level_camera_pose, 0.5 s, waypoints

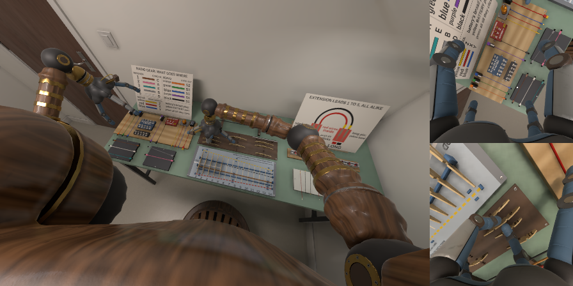R -25 786 485, 0 100 0, 23 0 97, 7, tips 0 -13 179, 146 0 157, 0 13 179, -146 0 157. L -485 572 560, 32 94 13, 79 -18 -59, 195, tips 0 110 179, 110 0 179, 0 -110 179, -110 0 179. Base. Camera 1635, 0 87 50, 100 0 0
R494696371500600500523500597007t500500500i500500500m500500500r500500500 L379643390532594513579482441195t500500500i500500500m500500500r500500500 B500500500

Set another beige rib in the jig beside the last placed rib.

R494696371500600500523500597000t500506500m500492499r500500501
